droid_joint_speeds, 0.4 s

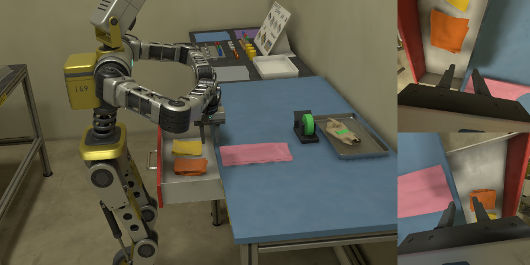R joints 80 51 -89 120 83 -82 -20, 371 -160 953, 0 9 -100, -100 2 1, 40. L joints 77 12 -87 99 79 -83 -5, 374 -57 953, -1 -17 -99, 100 -2 0, 41. Torso joints 462. Base. Camera 239 -1640 1713, 6 90 -44, 99 -9 -6

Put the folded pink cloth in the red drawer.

[0.01, -0.06, 0.04, -0.54, 0.09, -0.01, -0.49, 0.64, 0.04, -0.28, 0.01, -0.71, 0.09, 0.11, -0.42, 0.63, 0.002, 0.000, 0.000, 0.000]
